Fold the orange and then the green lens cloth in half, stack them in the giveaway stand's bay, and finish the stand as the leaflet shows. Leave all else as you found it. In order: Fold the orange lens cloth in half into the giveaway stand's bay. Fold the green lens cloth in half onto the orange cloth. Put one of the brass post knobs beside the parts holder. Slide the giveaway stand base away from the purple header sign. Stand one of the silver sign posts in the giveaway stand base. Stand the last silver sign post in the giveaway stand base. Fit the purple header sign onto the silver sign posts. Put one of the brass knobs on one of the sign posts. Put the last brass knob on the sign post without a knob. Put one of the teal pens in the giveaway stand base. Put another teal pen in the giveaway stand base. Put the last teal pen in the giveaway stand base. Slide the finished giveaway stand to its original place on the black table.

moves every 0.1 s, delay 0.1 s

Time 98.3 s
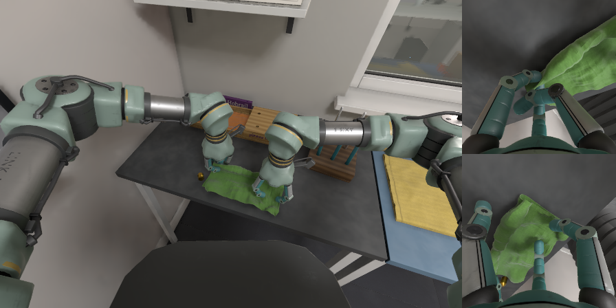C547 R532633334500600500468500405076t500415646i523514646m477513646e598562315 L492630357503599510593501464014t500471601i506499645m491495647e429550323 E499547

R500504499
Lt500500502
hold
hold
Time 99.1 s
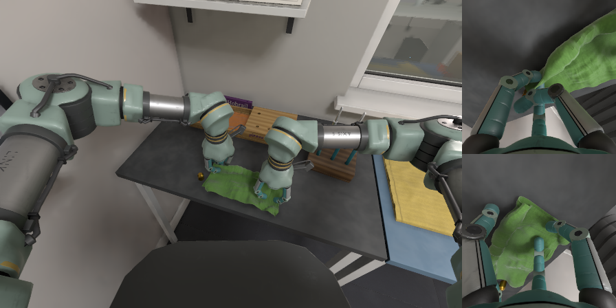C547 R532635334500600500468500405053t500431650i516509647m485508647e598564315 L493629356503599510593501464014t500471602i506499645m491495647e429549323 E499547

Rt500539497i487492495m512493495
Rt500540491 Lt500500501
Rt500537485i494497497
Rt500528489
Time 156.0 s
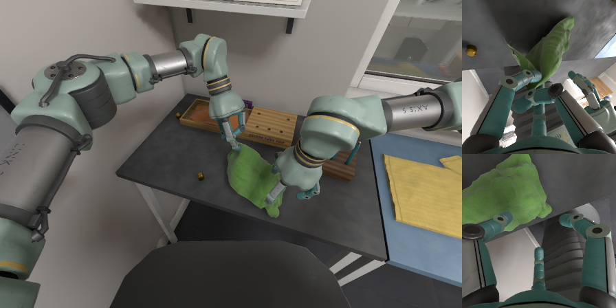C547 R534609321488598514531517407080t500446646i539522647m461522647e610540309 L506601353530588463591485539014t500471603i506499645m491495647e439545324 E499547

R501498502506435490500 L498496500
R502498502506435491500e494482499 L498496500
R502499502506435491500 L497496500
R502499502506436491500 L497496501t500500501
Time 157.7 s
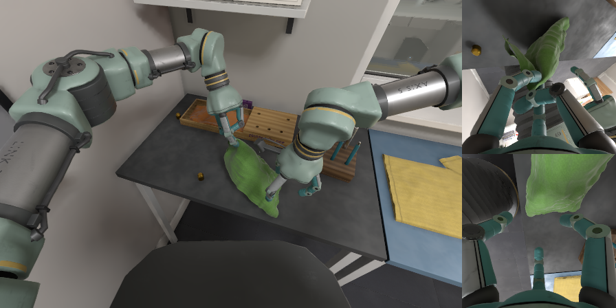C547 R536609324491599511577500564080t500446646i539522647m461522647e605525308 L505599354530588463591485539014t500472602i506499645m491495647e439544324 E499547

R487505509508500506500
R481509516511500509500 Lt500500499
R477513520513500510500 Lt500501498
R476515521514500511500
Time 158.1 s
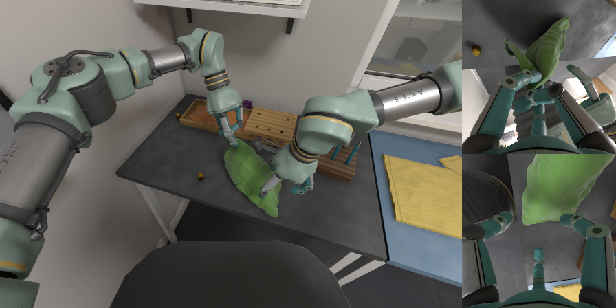C547 R531611328484597519577500564080t500446646i539522647m461522647e606528309 L505599354530588463591485539014t500471602i506499645m491495647e439544324 E499547

R478517518512500509500
R482520515508500507500
R487522511 Lt500500501
R490523510502500502500 Lt500499502
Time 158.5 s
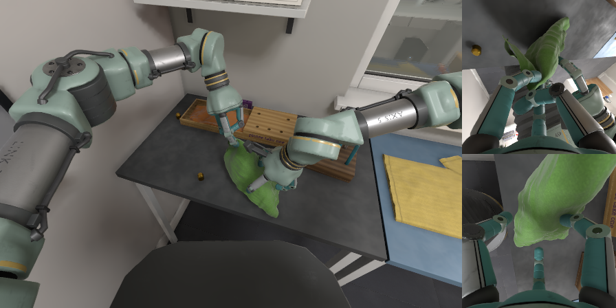C547 R524617335475592530577500564080t500446646i539522647m461522647e604536312 L505599354530588463591485539013t500472601i506499645m491495647e439544324 E499547

R492523508
R492524508
R493524507
R493523507 Lt500500499
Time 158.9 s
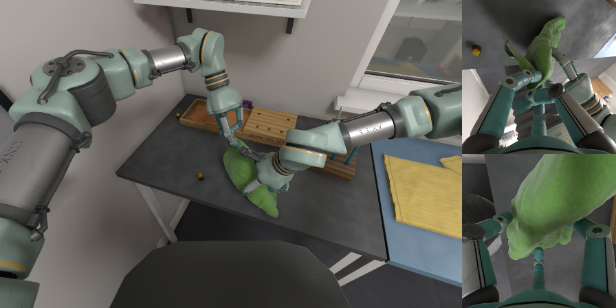C547 R522625338474591531577500564080t500446646i539522647m461522647e601543315 L505599354530588463591485539014t500471603i506499645m491495647e439544324 E499547

R494519506 Lt500501498
R495514504
R497508502
hold
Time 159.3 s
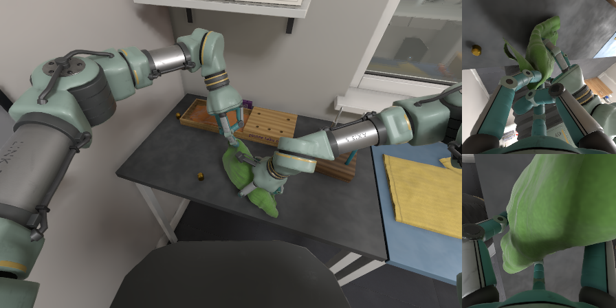C547 R520631340474591531577500564080t500446646i539522647m461522647e599548316 L505599354530588463591485539014t500472601i506499645m491495647e439544324 E499547

Lt500500501
Lt500499502
hold
hold
hold
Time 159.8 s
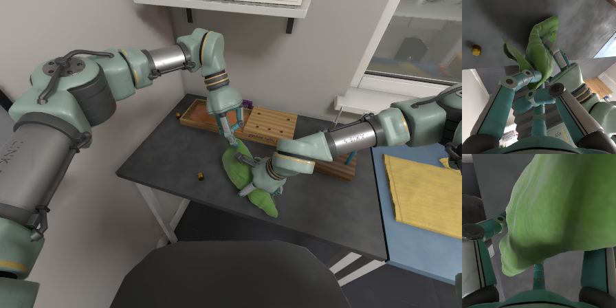C547 R520632340474591531577500564080t500446646i539522647m461522647e599549317 L505599354530588463591485539014t500471603i506499645m491495647e439544324 E499547

Lt500501499
Lt500501498
R500498499
hold
hold
Lt500500501
Lt500499502
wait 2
L499501498
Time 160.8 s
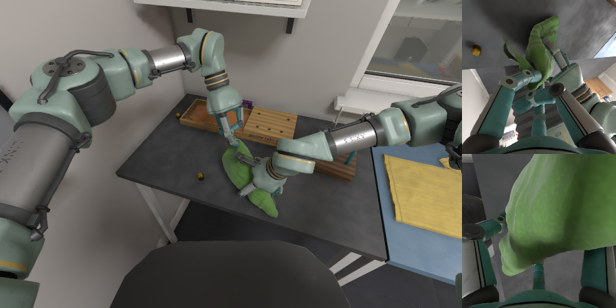C547 R520632340474591531577500564080t500446646i539522647m461522647e599549317 L505599354530588463591485539014t500471603i506499645m491495647e439544324 E499547

L500503498t500501499
L500505498t500501498
L500506497
L500506497
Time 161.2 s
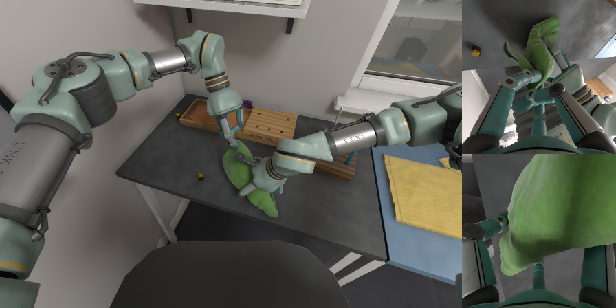C547 R520632340474591531577500564080t500446646i539522647m461522647e599549317 L505600354530588463591485539013t500472601i506499645m491495647e439545324 E499547

L500505497
Lt500500501
Lt500499502
hold
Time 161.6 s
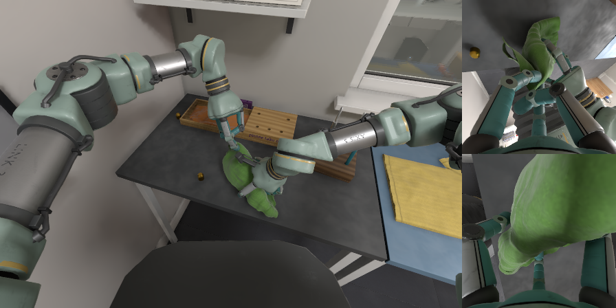C547 R520632340474591531577500564080t500446646i539522647m461522647e599549317 L505602354530588463591485539013t500472601i506499645m491495647e439546324 E499547

hold
Rt500513500
Rt500520502 Lt500501499
Rt500519502 Lt500501498
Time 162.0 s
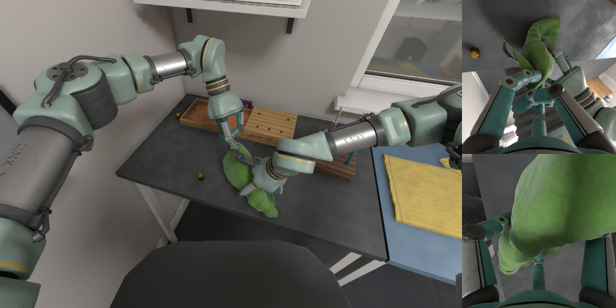C547 R520632340474591531577500564075t500452647i539522647m461522647e599549317 L505602354530588463591485539014t500471603i506499645m491495647e439546324 E499547

Rt500528494
Rt500535484
Rt500533482
Rt500526484 Lt500500501
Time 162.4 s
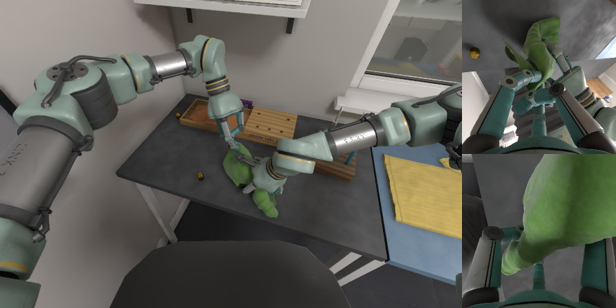C547 R520632340474591531577500564051t500490638i539522647m461522647e599549317 L505602354530588463591485539013t500472601i506499645m491495647e439546324 E499547

Rt500520486 Lt500499502
Rt500518487
Rt500516486
Rt500514481
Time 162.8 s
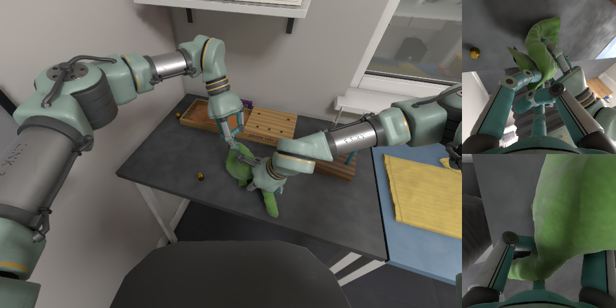C547 R520632340474591531577500564055t500517621i539522647m461522647e599549317 L506602354530588463591485539014t500471603i506499645m491495647e439546324 E499547

Rt500509484 Lt500501499
Lt500501498
Rt500501494
Rt500500496 L499499499500499500500
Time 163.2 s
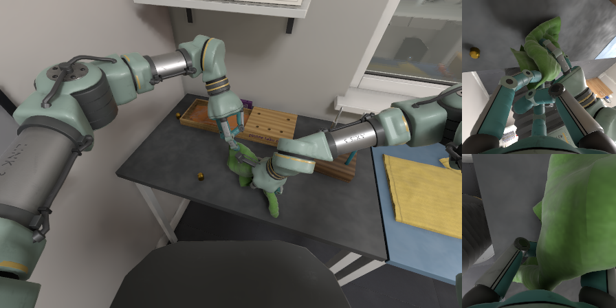C547 R520632340474591531577500564062t500528603i539522647m461522647e599549317 L506602354530588463591485539013t500472601i506499645m491495647e439546324 E499547

R501497497501500498500 L499501498500498501500
R503495495501501496500 L499504497499496502500t500500501
R506492490502502493500 L500510496498492503500t500499502
R509489486503503491500 L500516495496488505500
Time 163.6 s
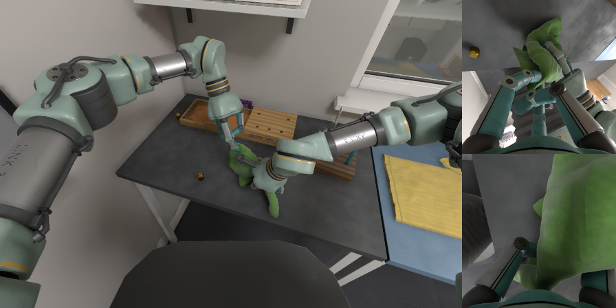C547 R521631339476592532577498563062t500528600i539522647m461522647e598548317 L505603354530588463590486541013t500472601i506499645m491495647e439546324 E499547

R511488482503503489500t500500501e486480505 L501520494496486505500
R512488481502503489500e484478505 L501522492496486505500
R512490481500502490500t500500502 L503522490497489504500t500500499
R512491483498501491500t500501502 L505522489498493503500t500501498
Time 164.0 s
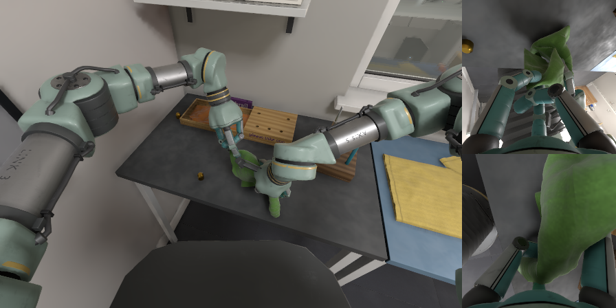C547 R524627334488593535579487560062t500528601i539522647m461522647e594541317 L506609352530588464584494554014t500471603i506499645m491495647e437549324 E499547

R512494484497500493500 L507522488499496501500
R512495484496499494500 L509523486
R512496484495499495500 L509522486500498500500
R512496484494499495500 L509522485t500500501
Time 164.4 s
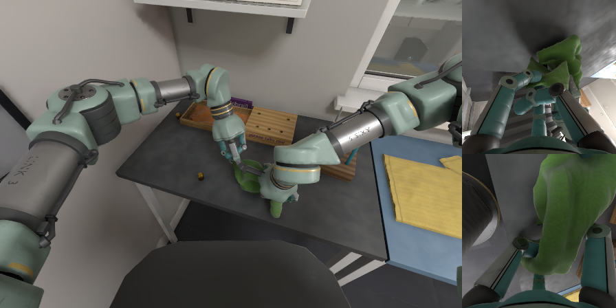C547 R528625329495595532578483561063t500529603i539522647m461522647e592536318 L508617348531588464581496558013t500472601i506499645m491495647e437554324 E499547

R511497485495499495500 L509521486t500499502e502520498
R510498487495499495500 L509520486500499500500
R509499488495499496500 L508518487
R508500489495499496500 L507518487500498500500
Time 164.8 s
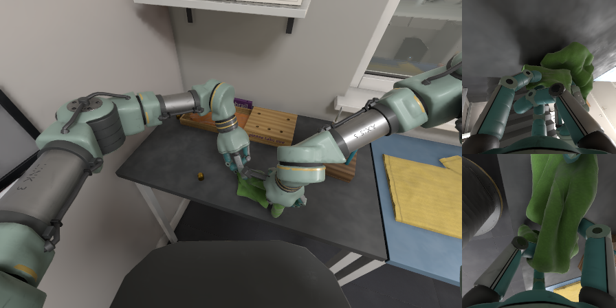C547 R532625324500596526576483562063t500528603i539522647m461522647e592534317 L511624344531588464580496559014t500471603i506499645m491495647e437560324 E499547

R508501490495499496500 L507517487t500501499
R507501490495498496500 L507517487t500501498
R507501491496498496500 L507516487501498500500
R507501491496498496500 L507515488
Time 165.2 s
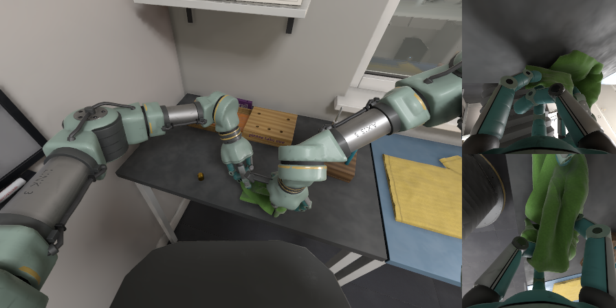C547 R535626321504598521574483565063t500528603i539522647m461522647e592533317 L514630340532588464579496561014t500472601i506499645m491495647e437565323 E499547

R506501492497499496500 L506512490
R504500494 L504508493500499500500t500500501
R502499496498500498500 L502505495t500499502
hold
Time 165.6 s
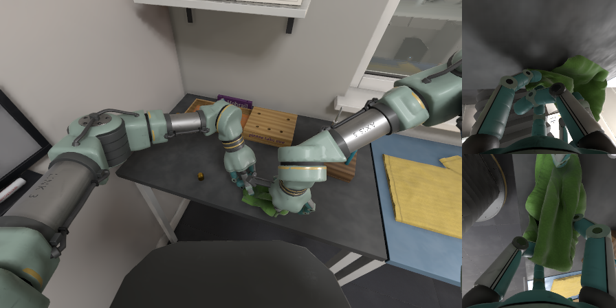C547 R537626319508598518573482566062t500528604i539522647m461522647e592533317 L516634338532588465578496562013t500472601i506499645m491496647e437568323 E499547

hold
hold
Lt500501499
Lt500501498
hold
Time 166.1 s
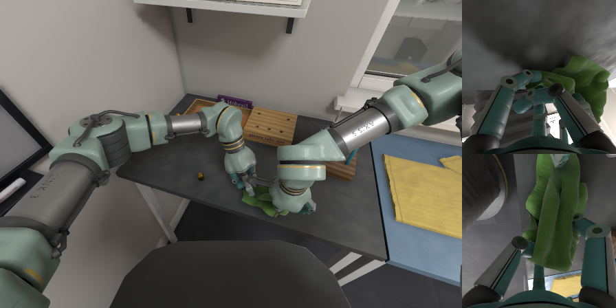C547 R537626319508598516573483567063t500528604i539522647m461522647e592533317 L516635337532588465578496562014t500472602i506499645m491496647e437569323 E499547

L500500499503500502500
L500502498506500504500
L500504498508500507500t500500501
R500497499 L500505498509500508500t500499502
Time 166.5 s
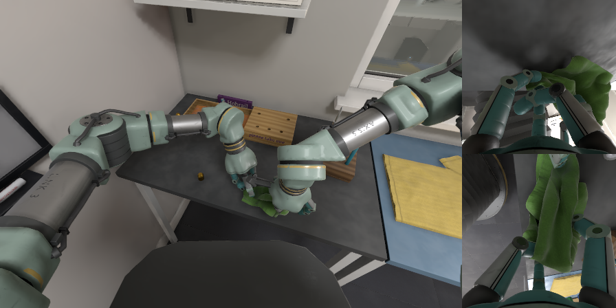C547 R537626319508598516573483567063t500528604i539522647m461522647e592533317 L516635337530590469578496562013t500472601i506499645m491496647e438568323 E499547

R500495499 L500503498507500507500
R500493499 L500502499505500505500
R499491499
R499490499 L499501499t500501498
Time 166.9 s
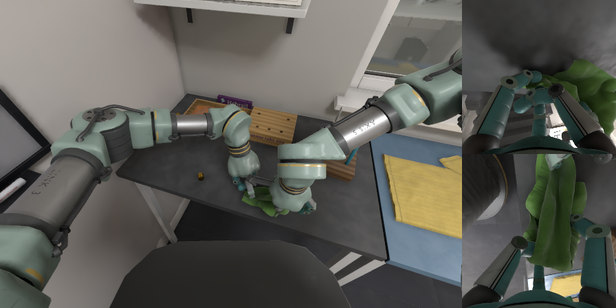C547 R538626319508598516572483567062t500528605i539522647m461522647e592533318 L517637338523594476578497562014t500471603i505499645m490496647e440567323 E499547

R500490499
R500491498
hold
hold
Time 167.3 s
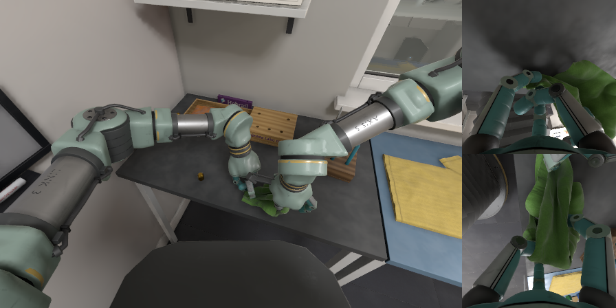C547 R537623319509598516573483567061t500526608i539522647m461522647e592530316 L516636337523594476579497562013t500472601i505499645m490497647e440565323 E499547

Lt500500501
hold
Lt500499501
hold
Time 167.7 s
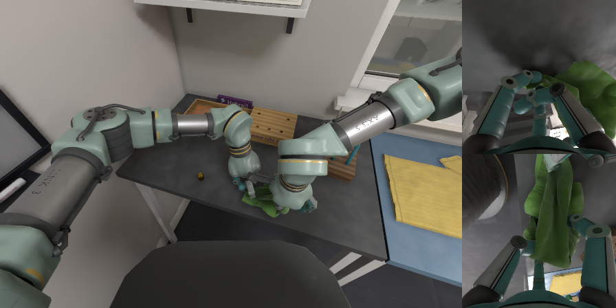C547 R537623319509598516573483567061t500526609i539522647m461522647e592530316 L516636337523594476579497562013t500472602i505499645m489497647e440565323 E499547

hold
Ri490495500m510495500 Lt500500499
Ri492495503m509495503
Ri487492500m514492500
Ri486492498m514491498
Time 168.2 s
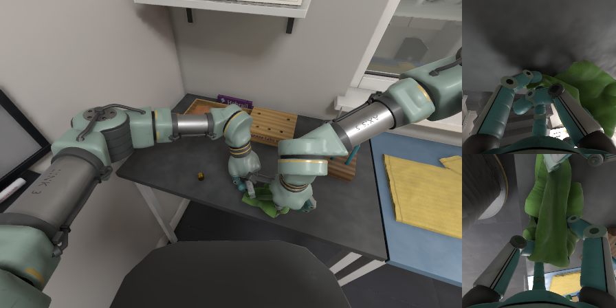C547 R537623319509598516573483567053t500526609i533519647m467519647e592530316 L516636337523594476579497562014t500471601i505499645m489497647e440565323 E499547

Ri484491496m516490496
Ri485492497m515491497 Lt500500501
Ri486492497m514492497
Ri487492496m514492495 Lt500500501
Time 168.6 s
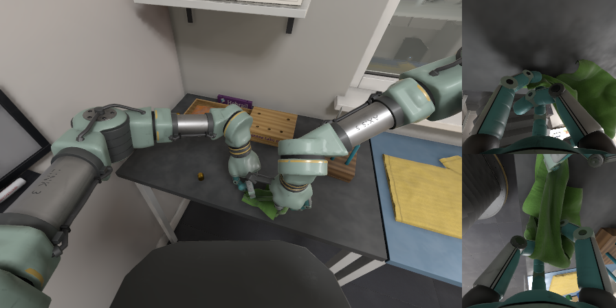C547 R537623319509598516573483567028t500526609i518511646m484509645e592530316 L516636337523594476579497562014t500471601i505499645m489497647e440565323 E499547

Ri486491495m514492494
Ri486491494m511494495
Lt500500499
hold
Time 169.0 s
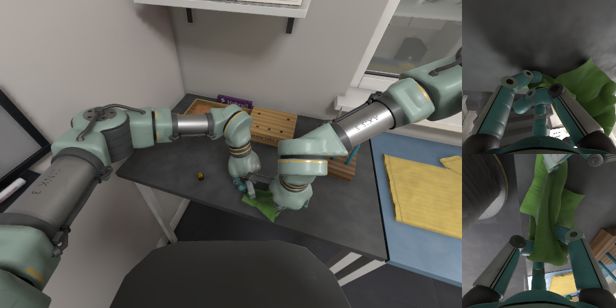C547 R537623319509598516573483567012t500526610i509504644m493502643e592530316 L516636337523594476579497562014t500472602i505499645m489497647e440565323 E499547

hold
Rt500503492
R500496499
R501495499 Lt500500501
R501493499t500503493
R502491499
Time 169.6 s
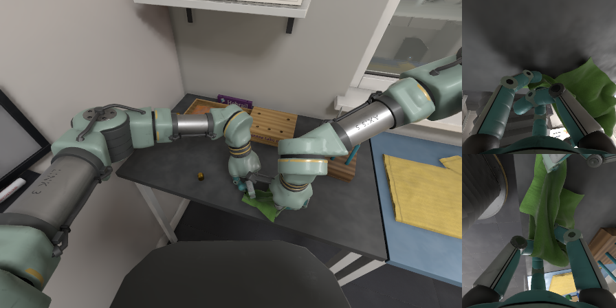C547 R537623319509598516573483567011t500525609i509503644m493501643e592530316 L516636337523594476579497562014t500471602i505499645m489497647e440565323 E499547

R502489499
R502489500
R501488500 Lt500500499
R501488499
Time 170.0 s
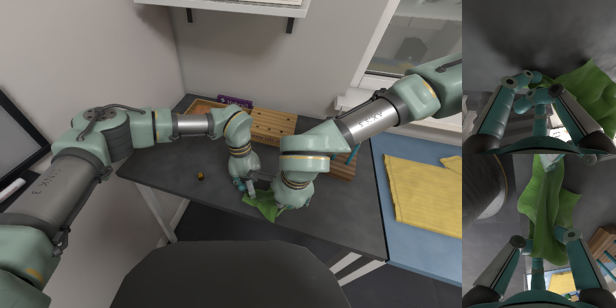C547 R538621319509598516573483567011t500524611i508503645m493500643e593529315 L516636337523594476579497562014t500472602i505499644m488497647e440565323 E499547

R501489499501500501500
Rt500504491
hold
Lt500500501
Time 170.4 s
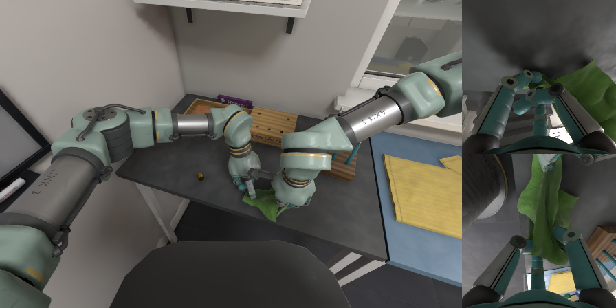C547 R538620319508598516573483567011t500524611i508503645m492500644e593528315 L517636337523594476579497562014t500471601i505500644m488497647e440565323 E499547

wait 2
R500491498
R500489498
R500487498t500505491 Lt500500499
R500486499
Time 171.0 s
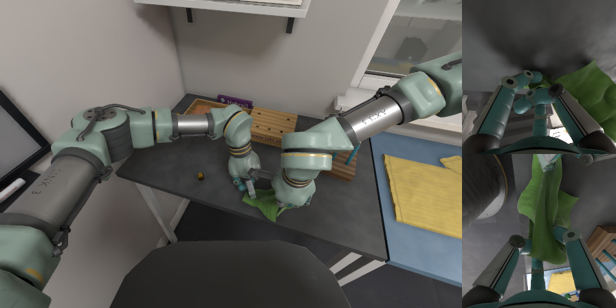C547 R538620319508598516573483567010t500523611i508502645m492500644e594528314 L517636337523594476579497562014t500472602i505500644m488497647e440565323 E499547

R501485499t500505490
R501484499
R500484498 Lm509500497
R500485498 Lt500500501
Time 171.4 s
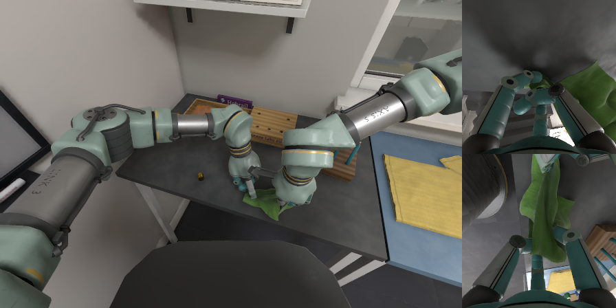C547 R538619320508598516573483567009t500522614i507502644m492500644e594526314 L517636337523594476579497561015t500471601i505500644m487498647e440565323 E499547

hold
R500487498t500507487
hold
hold
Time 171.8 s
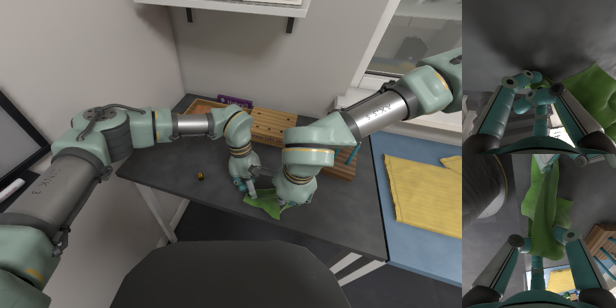C547 R538618319508598516573483567009t500521616i507503644m492500644e594526313 L517636336523594475579497561015t500471602i505499644m486499647e440565323 E499547

Lt500500499
hold
Rt500508487
R500488498
R500486498 L497502500
R500484498 Lt500500501
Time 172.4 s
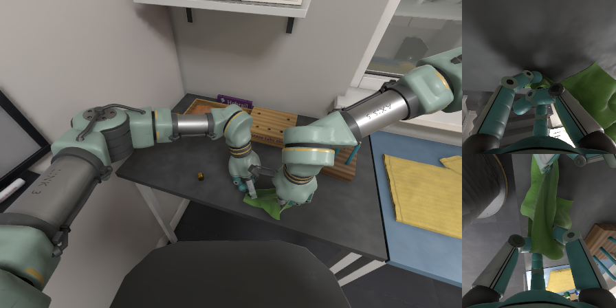C547 R538617319508598516573483567008t500521617i507503644m492500644e594526313 L517636337523594475579497561015t500471601i505499644m486499647e440565323 E499547

R500482498t500508487 L497503500
R500482498t500507486
R500481498 L498503499
R500480498t500508484
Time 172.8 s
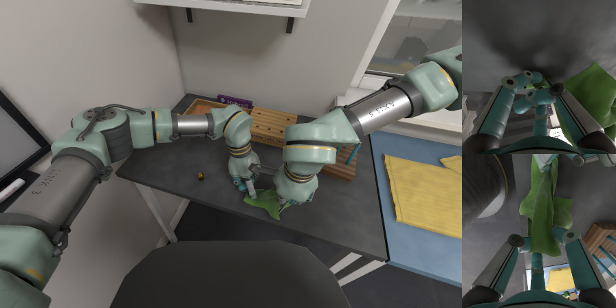C547 R538616319508598516573483567008t500520620i507502644m491500645e594525313 L517636337523594475579497561015t500471602i504499644m487498647e440565323 E499547

R500480498t500509483 Lt500500499
hold
Rt500510485
hold
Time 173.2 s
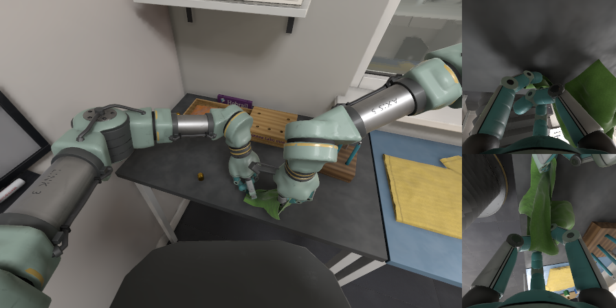C547 R538615319508598516573483567006t500517621i507502644m491500645e594523312 L517636336523594475579497561015t500471601i504500644m486498647e440565323 E499547

Rt500511485
Rt500511485 Lt500500501
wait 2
R499484498
R499482498t500511484
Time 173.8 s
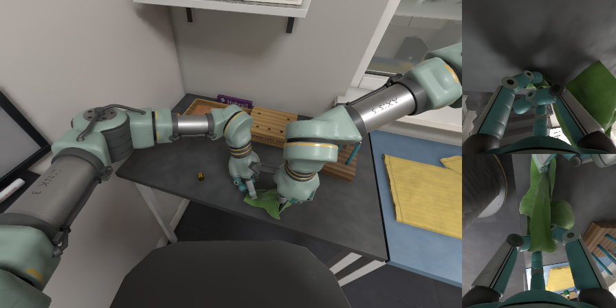C547 R538614319509598517573482566006t500517624i507502644m491500645e594523312 L517636336523594475579497561015t500471602i504500644m486498647e440565323 E499547

R500481498t500510487 Lt500500499
R500480498
R500478498t500510487 Li500498500
R500477498t500511487
